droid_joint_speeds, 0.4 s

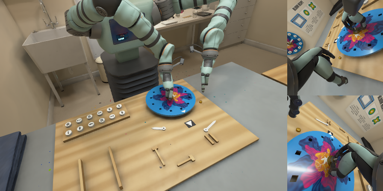R joints 126 11 -120 98 101 -76 165, 462 34 39, 0 0 -100, 89 -46 0, 9, tips 12 24 91, 15 52 92, 6 38 53. L joints 101 77 -109 120 69 -31 51, 490 192 69, 0 0 -100, -77 64 0, 48, tips 13 2 103, 12 -80 105, 5 -37 62. Torso joints 201. Base. Camera 915 -239 480, -74 25 -62, 40 91 -10

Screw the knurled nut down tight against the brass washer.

[0.02, -0.09, -0.01, -0.14, 0.31, -0.11, 0.16, 1.00, 0.000, 0.000, 0.000, 0.000, 0.000, 0.000, 0.000, 0.000, 0.000, 0.00, 0.00, 0.00, 0.00, 0.00, 0.00, 0.00, 0.41, 0.000, 0.000, 0.000, 0.000, 0.000, 0.000, 0.000, 0.000, 0.000, 0.000, 0.000, 0.000, 0.000]
